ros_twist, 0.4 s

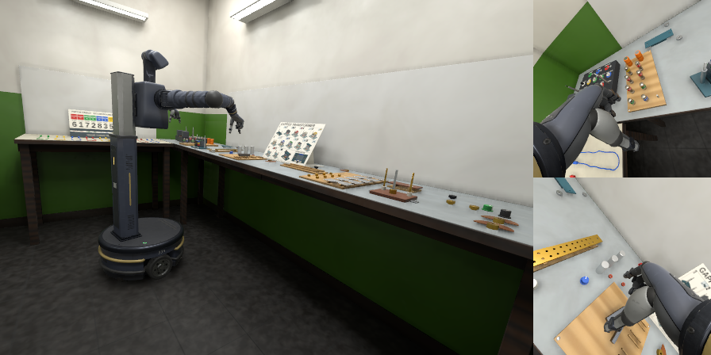R 500 -341 988, 2 1 -100, 99 16 2, 68, tips 15 -11 123, 15 101 125, 6 43 74, -10 40 66, -21 39 59. L 454 395 1028, 0 0 -100, -99 -15 0, 62, tips 15 5 125, 15 -99 126, 6 -44 74, -10 -40 66, -21 -39 60. Base. Camera -721 -1656 1025, 76 62 -19, 64 -76 8

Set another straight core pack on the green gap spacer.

right_twist: {linear: {x: -0.025, y: -0.238, z: -0.082}, angular: {x: 0.00, y: 0.00, z: -0.68}}
right_gripper: {position: 0.068}
right_thumb: {thumb_x: 0.000, thumb_y: 0.000, thumb_z: 0.000}
right_index: {index_x: 0.000, index_y: 0.000, index_z: 0.000}
right_middle: {middle_x: 0.000, middle_y: 0.000, middle_z: 0.000}
right_ring: {ring_x: 0.000, ring_y: 0.000, ring_z: 0.000}
right_little: {little_x: 0.000, little_y: 0.000, little_z: 0.000}
left_twist: {linear: {x: 0.000, y: 0.000, z: 0.000}, angular: {x: 0.00, y: 0.00, z: 0.00}}
left_gripper: {position: 0.061}
left_thumb: {thumb_x: 0.000, thumb_y: 0.000, thumb_z: 0.000}
left_index: {index_x: 0.000, index_y: 0.000, index_z: 0.000}
left_middle: {middle_x: 0.000, middle_y: 0.000, middle_z: 0.000}
left_ring: {ring_x: 0.000, ring_y: 0.000, ring_z: 0.000}
left_little: {little_x: 0.000, little_y: 0.000, little_z: 0.000}
cmd_vel: {linear: {x: 0.000, y: 0.000}, angular: {z: 0.000}}
